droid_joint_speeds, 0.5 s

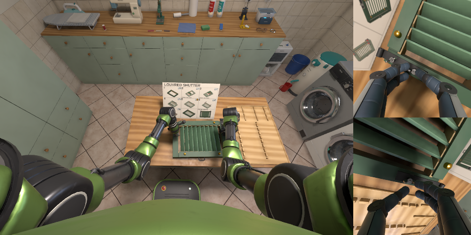R joints 11 11 73 -25 -99 -36, 521 -357 86, 28 -7 -96, 85 49 21, 10, tips 0 -14 145, 12 13 147, -12 13 146. L joints -20 14 68 26 -98 37, 512 13 85, 25 -10 -96, -91 -37 -20, 11, tips 0 15 145, 12 -13 147, -12 -14 147. Torso joints 830. Base. Camera 100 0 999, 49 1 -87, 2 -100 0

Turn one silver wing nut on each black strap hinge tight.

[-0.01, 0.11, -0.23, 0.15, -0.12, 0.54, 0.92, 0.000, 0.000, 0.000, 0.000, 0.000, 0.000, 0.000, 0.000, 0.000, 0.00, 0.10, -0.23, -0.16, -0.10, -0.53, 0.91, 0.000, 0.000, 0.000, 0.000, 0.000, 0.000, 0.000, 0.000, 0.000, 0.000, 0.000, 0.000, 0.000]
